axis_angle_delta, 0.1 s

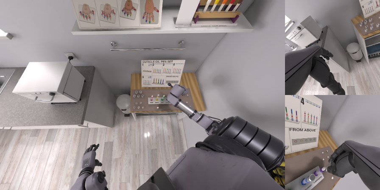R 283 -507 185, 0 0 -100, -12 -99 0, 9, tips 15 33 125, 21 58 126, 5 57 125, -12 43 56, -28 40 51. L 300 260 230, 0 0 -100, -97 26 0, 96, tips 15 12 123, 26 -105 124, 5 -106 125, -16 -106 122, -40 -102 103. Base. Camera 206 -37 960, 31 -25 -92, -63 -78 0

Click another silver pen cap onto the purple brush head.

right position: 0.0 0.0 -0.1; rotation: -0.63 -0.78 0.00 0.8; gripper: 0.0; thumb: 0.2 1.2 -0.3; index: -0.1 -0.8 -0.3; middle: 0.0 -0.4 -0.2; ring: 0.0 0.0 0.0; little: 0.0 0.0 0.0
left thumb: 0.0 0.0 0.0; middle: 0.0 0.0 0.0
